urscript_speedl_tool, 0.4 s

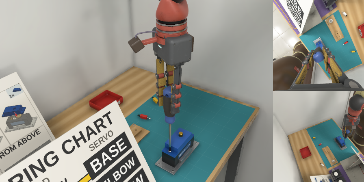R 62 394 548, 1 100 -1, -37 1 93, 32. Camera 613, -3 55 84, 100 5 0

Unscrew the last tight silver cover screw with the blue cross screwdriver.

speedl(in_tool([0.004, -0.004, 0.008, -0.02, -0.01, -1.58]), a=5)
rq_move(212)
